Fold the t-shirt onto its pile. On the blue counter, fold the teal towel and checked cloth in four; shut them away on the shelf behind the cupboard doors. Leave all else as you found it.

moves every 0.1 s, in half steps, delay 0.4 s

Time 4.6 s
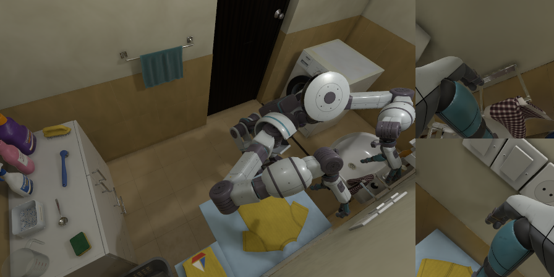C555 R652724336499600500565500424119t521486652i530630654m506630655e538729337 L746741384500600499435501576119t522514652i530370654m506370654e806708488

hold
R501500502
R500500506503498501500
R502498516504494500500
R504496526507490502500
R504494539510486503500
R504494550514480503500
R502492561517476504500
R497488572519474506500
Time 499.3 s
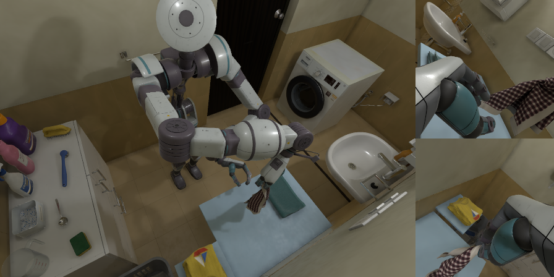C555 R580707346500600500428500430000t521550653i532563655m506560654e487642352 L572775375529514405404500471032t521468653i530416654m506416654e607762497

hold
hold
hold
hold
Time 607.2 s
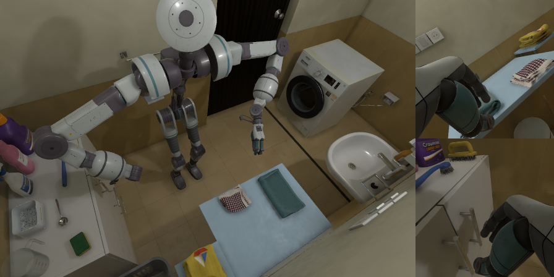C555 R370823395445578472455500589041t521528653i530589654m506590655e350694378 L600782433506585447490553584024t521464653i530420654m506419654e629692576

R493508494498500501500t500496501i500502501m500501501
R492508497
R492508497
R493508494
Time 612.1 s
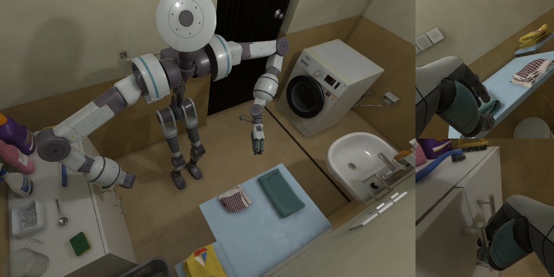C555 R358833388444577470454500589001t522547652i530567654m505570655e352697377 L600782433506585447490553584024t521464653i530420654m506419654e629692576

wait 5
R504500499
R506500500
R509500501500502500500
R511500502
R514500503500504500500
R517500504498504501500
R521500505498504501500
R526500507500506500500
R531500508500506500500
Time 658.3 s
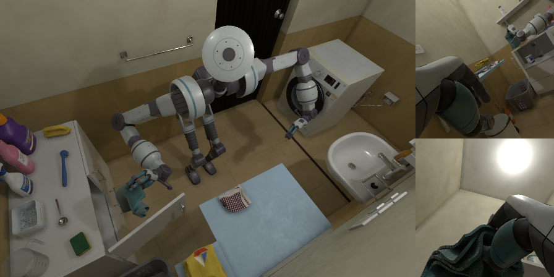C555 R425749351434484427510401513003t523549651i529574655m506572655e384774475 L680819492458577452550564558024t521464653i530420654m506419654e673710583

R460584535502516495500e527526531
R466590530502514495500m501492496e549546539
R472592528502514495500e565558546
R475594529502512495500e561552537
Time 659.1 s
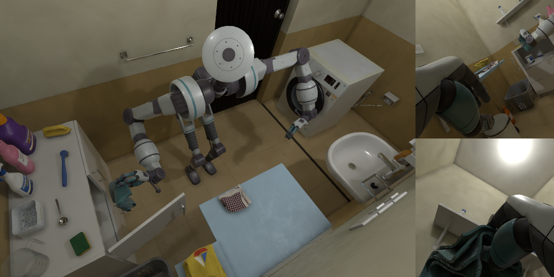C555 R401779366415490448508401506003t523549651i529574655m506571654e396785494 L680819491458577452551564558024t521464653i530420654m506419654e673710583

R475594520504510494500
R476586516502508495500
R476582511502508495500
R479568508502506495500
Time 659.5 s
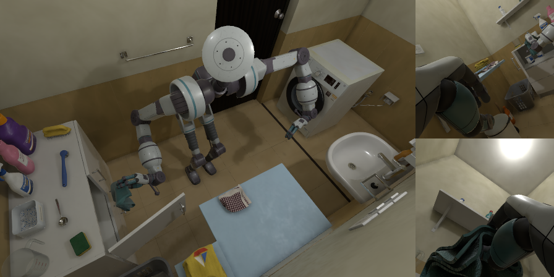C555 R396799372411492454506400504003t523549651i529574655m506571654e406793499 L680819492458577452551564558024t521464653i530420654m506419654e673710583

R485550506
R493524503501502497500i500481493
R498508501
hold
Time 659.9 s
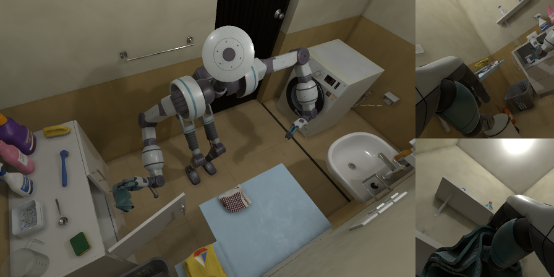C555 R391817376409496459503400502003t523549651i529574655m506571654e415800499 L680819492458577452550564558024t521464653i530420654m506419654e673710583

hold
hold
hold
hold
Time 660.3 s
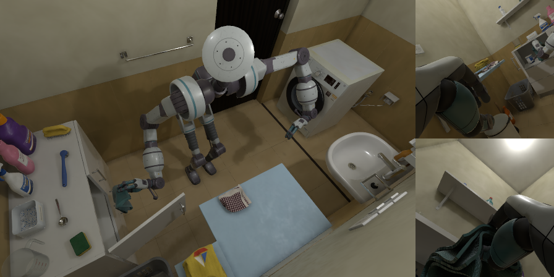C555 R389824377408498461501400501003t523549651i530574655m506571654e417802498 L680819492458577452550564558024t521464653i530420654m506419654e673710583

hold
hold
hold
hold
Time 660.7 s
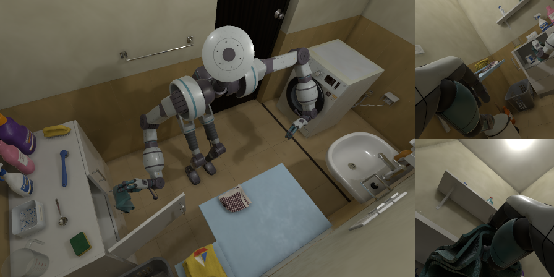C555 R389824377408498461501400501003t523549651i530574655m506571654e417802498 L680819492458577452550564558024t521464653i530420654m506419654e673710583

hold
hold
hold
hold
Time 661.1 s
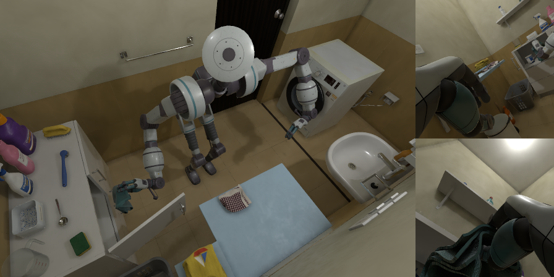C555 R389824377408498461501400501003t523549651i530574655m506571654e417802498 L680819492458577452550564558024t521464653i530420654m506419654e673710583

hold
hold
hold
hold
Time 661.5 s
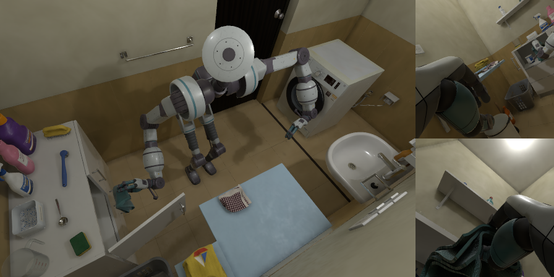C555 R389824377408498461501400501003t523549651i530574655m506571654e417802498 L680819492458577452550564558024t521464653i530420654m506419654e673710583

hold
hold
hold
hold
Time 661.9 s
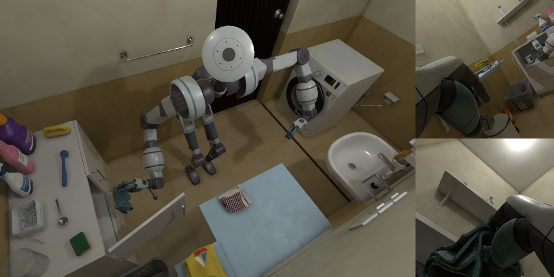C555 R389824377408498461501400501003t523549651i530574655m506571654e417802498 L680819492458577452550564558024t521464653i530420654m506419654e673710583

hold
hold
hold
hold
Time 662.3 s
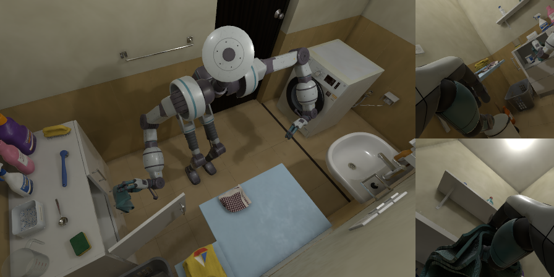C555 R389824377408498461501400501003t523549651i530574655m506571654e417802498 L680819492458577452550564558024t521464653i530420654m506419654e673710583

hold
hold
hold
R493498498499502503500
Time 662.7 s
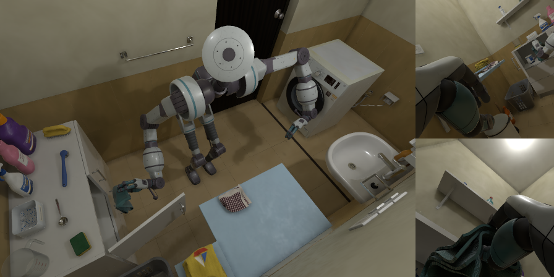C555 R389824377408498461501400501003t523549651i530574655m506571654e417802498 L680819492458577452550564558024t521464653i530420654m506419654e673710583

R485496495498502505500
R475494490498502507500
R467494487497502510500
R460492485497502510500e500506483
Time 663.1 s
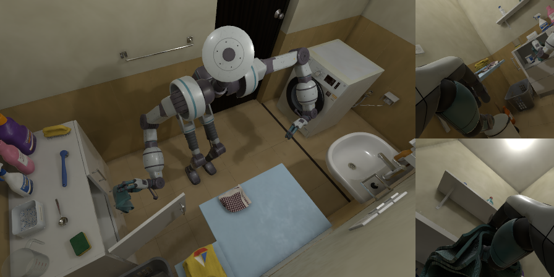C555 R389824377408498461501400501003t523549651i530574655m506571654e417802498 L680819492458577452550564558024t521464653i530420654m506419654e673710583

R458490484497502510500e515514488
R458492486497502510500e511514483
R458494486496504512500
R458496484495504510500
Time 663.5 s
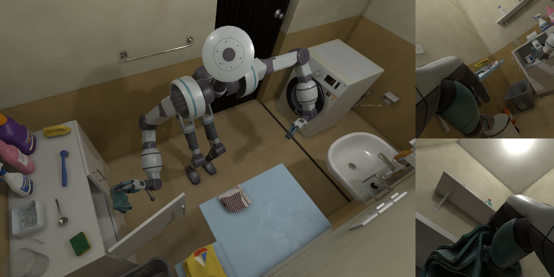C555 R384823375408493462506400503003t523549651i530574655m506571654e415801495 L680819492458577452550564558024t521464653i530420654m506419654e673710583

R457498482497504510500
R458504484497504508500
R458508484498504507500
R459510483498504505500
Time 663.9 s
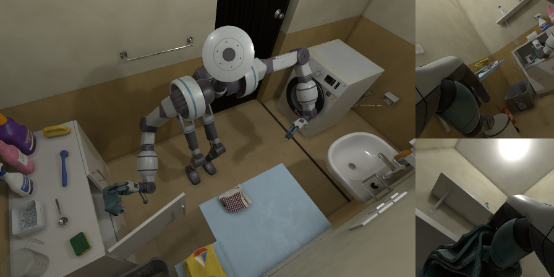C555 R375821372408485464514401505003t523549651i530574655m506571654e417804491 L680819492458577452550564558024t521464653i530420654m506419654e673710583

R459512483499504503500
R461514487500504500500
R463512488500504500500
R471510492
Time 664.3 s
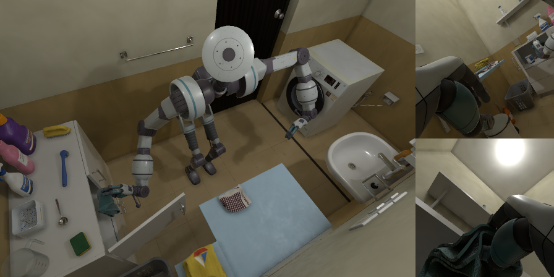C555 R366822369408479467520402507003t523549651i530574655m506571654e414804484 L680819492458577452550564558024t521464653i530420654m506419654e673710583

R480506493
R490504495
hold
hold
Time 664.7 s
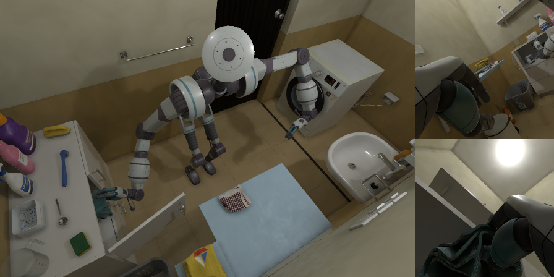C555 R358825366407477470521403507003t523549651i530574655m506571654e413805477 L680819492458577452550564558024t521464653i530420654m506419654e673710583

hold
hold
hold
hold
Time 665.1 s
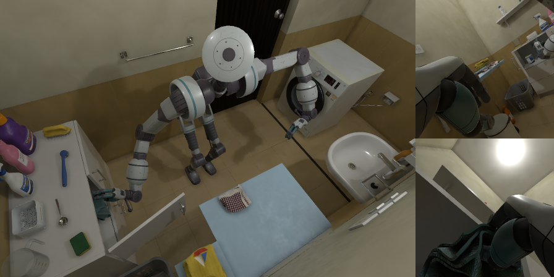C555 R355826365407477470521403507003t523549651i530574655m506571654e413805475 L680819492458577452550564558024t521464653i530420654m506419654e673710583

hold
hold
hold
hold
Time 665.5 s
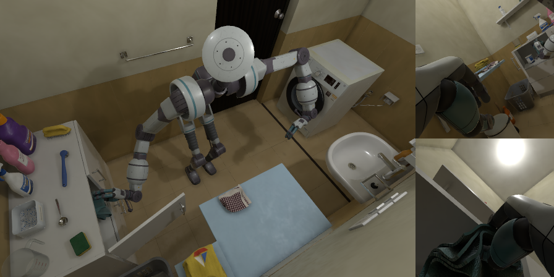C555 R355826365407478470521403507003t523549651i530574655m506571654e413805475 L680819492458577452550564558024t521464653i530420654m506419654e673710583

hold
hold
hold
hold
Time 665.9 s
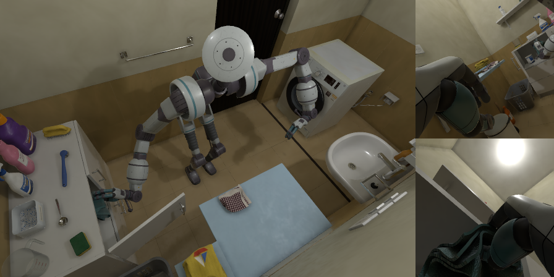C555 R355826365407478470521403507003t523549651i530574655m506571654e413805475 L680819492458577452550564558024t521464653i530420654m506419654e673710583

R491498499500502500500
R481498496
R472500494500504500500
R465502492500504500500
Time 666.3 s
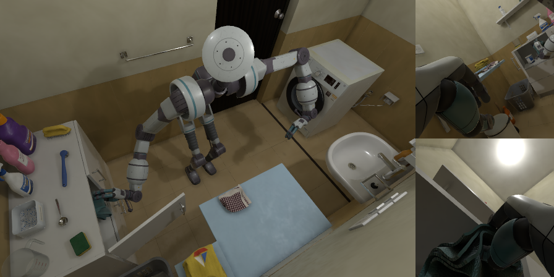C555 R355826365407478470521403507003t523549651i530574655m506571654e413805475 L680819492458577452550564558024t521464653i530420654m506419654e673710583

R458500490500506500500
R455498489
R455498487500506500500
R453500488500506500500
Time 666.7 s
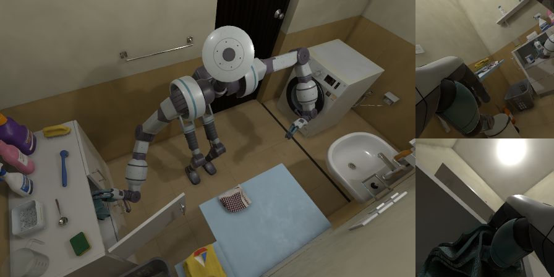C555 R352825364407478471521403507003t523549651i530574655m506571654e412804473 L680819492458577452550564558024t521464653i530420654m506419654e673710583

R453500488500506500500
R453500490500506500500
R456500491500506500500
R454498492500506500500
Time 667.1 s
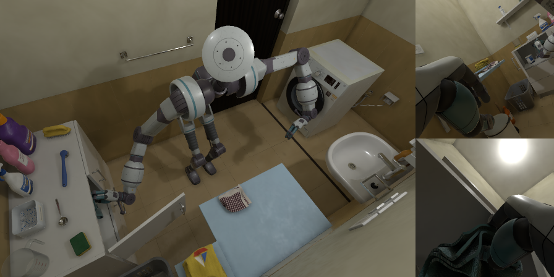C555 R343826362406478475522403506003t523549651i530574655m506571654e411804468 L680819492458577452550564558024t521464653i530420654m506419654e673710583

R452498492
R452498492500504500500
R454498492500506500500
R454500492
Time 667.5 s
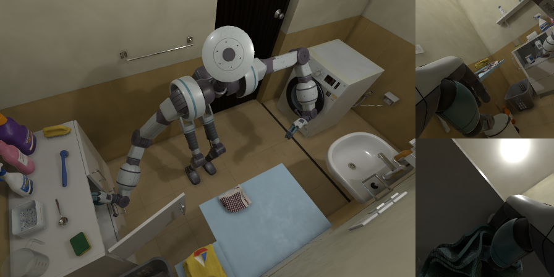C555 R333826360405477479522403505003t523549651i530574655m506571654e410803460 L680819492458577452550564558024t521464653i530420654m506419654e673710583

R453498490499506498500
R454498492
R457498493502506499500
R459500494
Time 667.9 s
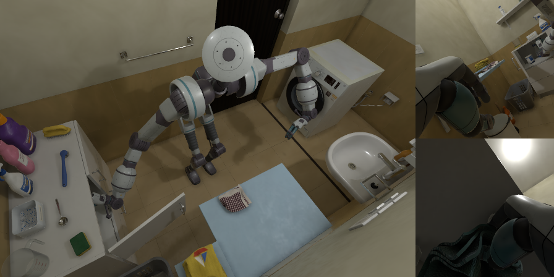C555 R323826359404477482523403504003t523549651i530574655m506571654e408801453 L680819492458577452550564558024t521464653i530420654m506419654e673710583

R467500493500504500500
R477498496
R489498498
hold
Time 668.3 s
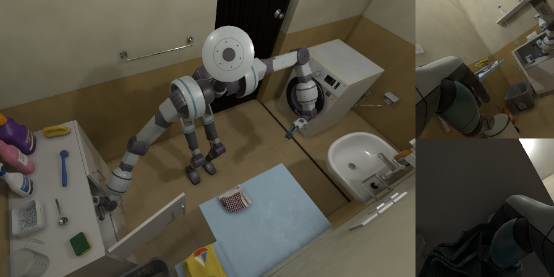C555 R314826357404477485523403503003t523549651i530574655m506571654e407799444 L680819492458577452550564558024t521464653i530420654m506419654e673710583

hold
hold
hold
R500500500
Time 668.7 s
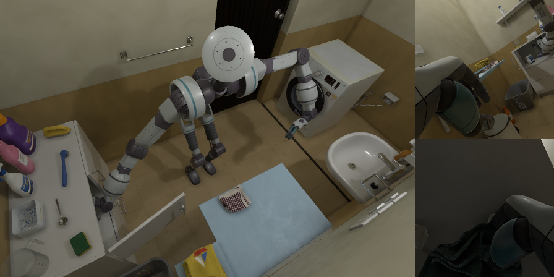C555 R309826356404477487523403503003t523549651i530574655m506571654e407798437 L680819491458577452550564558024t521464653i530420654m506419654e673710583

hold
hold
hold
hold
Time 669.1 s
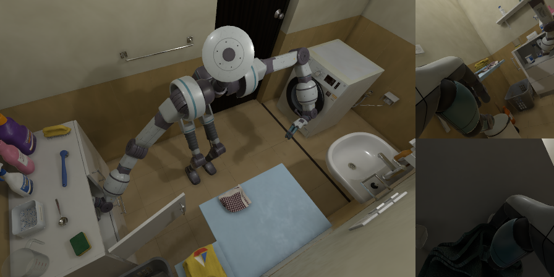C555 R309826356404477487522403503003t523549651i530574655m506571654e407798437 L680819492458577452550564558024t521464653i530420654m506419654e673710583

hold
hold
hold
hold
